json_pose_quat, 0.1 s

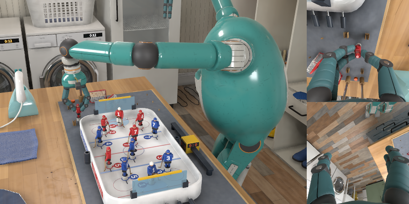R 310 -310 313, 1 0 -100, 0 100 0, 126, tips 0 -75 146, 12 74 147, -12 74 147. L 600 299 67, -4 -2 -100, 89 45 -5, 10, tips 0 14 145, 12 -14 147, -12 -12 147. Base. Camera 152 1571 718, 11 -90 -43, -99 -13 1
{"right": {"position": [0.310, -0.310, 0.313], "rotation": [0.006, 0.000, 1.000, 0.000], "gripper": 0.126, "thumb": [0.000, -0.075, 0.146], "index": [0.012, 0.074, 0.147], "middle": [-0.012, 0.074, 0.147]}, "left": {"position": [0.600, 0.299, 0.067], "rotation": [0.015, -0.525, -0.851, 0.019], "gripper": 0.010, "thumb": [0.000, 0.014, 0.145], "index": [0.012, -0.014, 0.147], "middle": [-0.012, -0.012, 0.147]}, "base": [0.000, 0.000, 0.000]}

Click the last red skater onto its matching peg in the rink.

{"left": {"position": [0.600, 0.299, 0.077], "gripper": 0.000, "thumb": [0.000, 0.005, 0.142], "index": [0.012, -0.007, 0.144], "middle": [-0.012, -0.004, 0.144]}}
